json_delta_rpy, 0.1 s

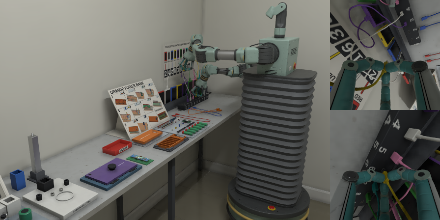R 652 -132 52, 41 0 -91, 91 2 41, 10, tips 0 -9 131, 14 6 132, -13 6 132. L 673 29 281, 43 1 -90, -90 -2 -43, 7, tips 0 10 132, 12 -5 133, -11 -5 133. Base. Camera -487 2041 679, 53 -80 -29, -84 -55 0

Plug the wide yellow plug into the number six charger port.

{"right": {"grip": 0.00}, "left": {"grip": 0.06}}
